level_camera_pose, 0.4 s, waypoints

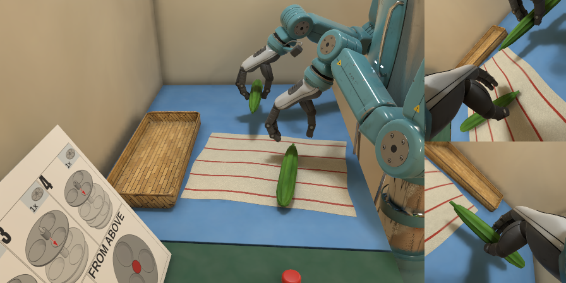R 96 439 1045, 0 100 0, -99 0 15, 30, tips 15 23 124, 21 68 125, 4 69 125. L 167 455 836, 11 99 -2, 98 -11 -16, 58, tips 15 -11 124, 21 -84 125, 4 -84 125. Base. Camera 528, -3 49 87, 100 6 0
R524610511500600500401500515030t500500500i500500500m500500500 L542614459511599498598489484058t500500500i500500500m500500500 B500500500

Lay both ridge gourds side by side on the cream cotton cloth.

R524610511500600500401500515016t501514497i500491498m500496499 B493546461
